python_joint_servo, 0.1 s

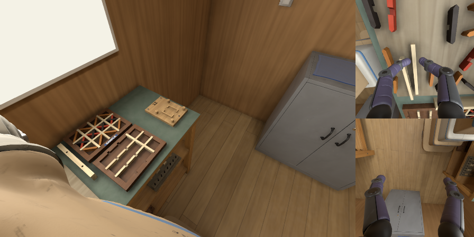R joints -15 133 18 136 -56 26 67, 263 -374 344, 0 0 -100, 0 100 0, 126, tips 0 -74 146, 0 74 147. L joints -27 79 -107 120 53 -30 -34, -127 421 52, 0 -1 -100, 9 100 -1, 17, tips 0 17 146, 0 -17 146. Torso joints 624. Base. Head 31 49. Camera 78 41 691, 56 34 -75, 52 -85 0
right.servo_j([-0.269, 2.325, 0.318, 2.370, -0.984, 0.451, 1.167])
right.gripper.move(0.126)
right.move_thumb(0.000, -0.074, 0.146)
right.move_index(0.000, 0.074, 0.147)
left.servo_j([-0.463, 1.372, -1.872, 2.089, 0.923, -0.518, -0.596])
left.gripper.move(0.017)
left.move_thumb(0.000, 0.017, 0.146)
left.move_index(0.000, -0.017, 0.146)
torso.move(0.624)
base.move(0.000, 0.000, 0.000)
head.move(0.549, 0.851)

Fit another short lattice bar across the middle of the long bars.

left.servo_j([-0.477, 1.356, -1.875, 2.069, 0.940, -0.511, -0.571])
